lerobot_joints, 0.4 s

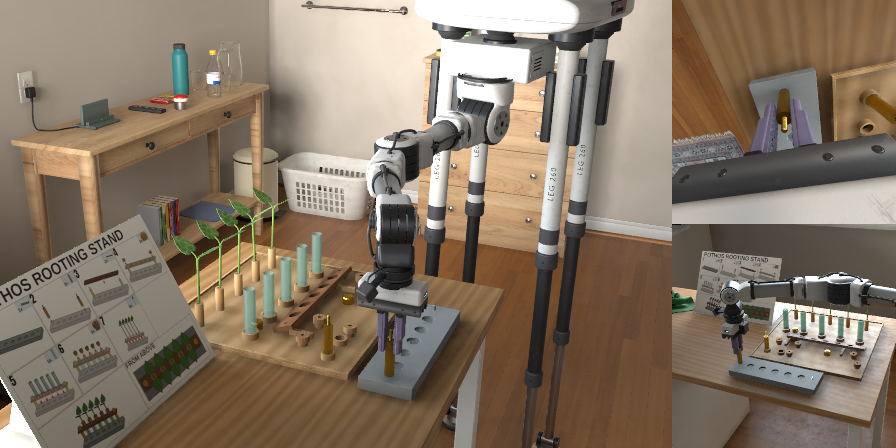R joints 12 87 -88 45 86 -89 -157, 920 130 90, 1 0 -100, 18 -98 0, 16. Torso joints 660. Base. Camera 2021 689 775, -80 -49 -35, -53 85 2
{"j1.pos": 11.8, "j2.pos": 86.7, "j3.pos": -88.0, "j4.pos": 45.2, "j5.pos": 86.1, "j6.pos": -88.7, "j7.pos": -156.8, "grip.pos": 15, "t1.pos": 660.5, "forward.pos": 0.0, "left.pos": 0.0, "turn_left.pos": 0.0}

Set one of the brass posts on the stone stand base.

{"j1.pos": 12.0, "j2.pos": 86.9, "j3.pos": -88.8, "j4.pos": 45.5, "j5.pos": 86.7, "j6.pos": -88.3, "j7.pos": -122.7, "grip.pos": 0, "t1.pos": 660.6, "forward.pos": 0.1, "left.pos": 0.1, "turn_left.pos": 0.0}
